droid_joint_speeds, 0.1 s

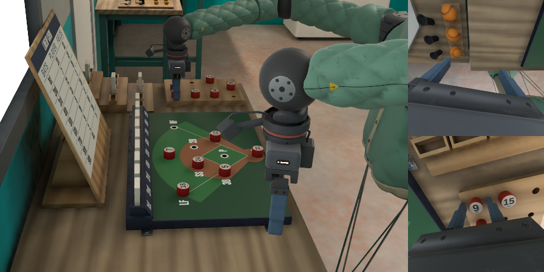R joints 86 57 -90 109 -93 87 -142, 736 -306 857, 0 0 -100, 24 -97 0, 46. L joints 34 125 -33 129 116 -76 17, 419 592 1062, 0 0 -100, 0 -100 0, 110. Torso joints 564. Base. Camera 457 1313 1538, 10 -89 -45, -99 -13 4

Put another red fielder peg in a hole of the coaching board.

[0.00, -0.02, -0.01, 0.00, 0.00, 0.02, 0.01, 0.94, 0.00, 0.00, 0.00, 0.00, 0.00, 0.00, 0.00, 0.00, 0.000, 0.000, 0.000, 0.00]
